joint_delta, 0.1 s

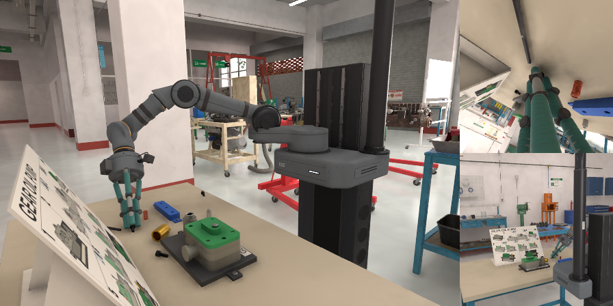R joints 56 -34 64 64 22 79 -54, 637 -119 820, 15 63 -76, -19 -74 -65, 16. Torso joints 687. Base. Camera 815 610 1139, -56 -80 -19, -81 58 -3

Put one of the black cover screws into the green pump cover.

R502497482508495505506495 B500500500
